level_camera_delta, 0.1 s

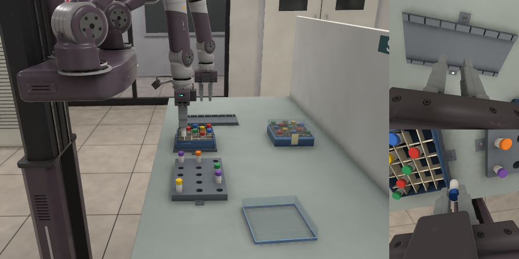R -44 394 1106, 0 100 -1, 0 -1 -100, 16. L 43 404 1452, -1 100 0, 100 1 0, 26. Base. Camera 510, -1 35 93, 100 1 0

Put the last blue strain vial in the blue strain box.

R491502547501500500484 L500500500 B500500500
